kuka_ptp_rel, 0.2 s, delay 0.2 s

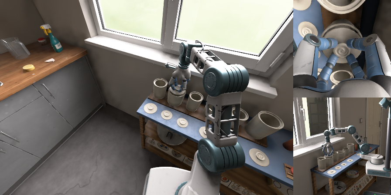R joints 17 -37 27 76 0 77 82, 631 108 909, 0 0 -100, 48 -88 0, 36, tips 0 -27 157, 27 0 157, 0 28 157, -28 0 157. Torso joints 472. Base. Camera 17 181 1443, 66 15 -74, 22 -97 0

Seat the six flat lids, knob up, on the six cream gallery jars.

PTP_REL {A1 0.18, A2 -0.24, A3 0.18, A4 0.76, A5 -0.02, A6 -0.95, A7 0.08}
GRIP(21.1)
